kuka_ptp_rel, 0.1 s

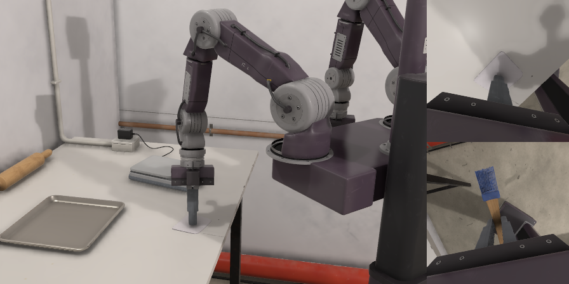R joints 2 34 137 2 9 41, 320 -197 86, 0 0 -100, -70 -71 0, 18. L joints 16 54 117 -28 20 -18, 323 307 16, -18 11 -98, -48 -88 -1, 0. Torso joints 765. Camera -699 900 632, 80 -51 -32, -54 -84 1

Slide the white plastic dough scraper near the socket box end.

R: GRIP(0.0)
L: PTP_REL {A1 -1.87, A2 0.08, A3 -0.87, A4 2.77, A5 0.77, A6 0.34}
L: GRIP(0.4)
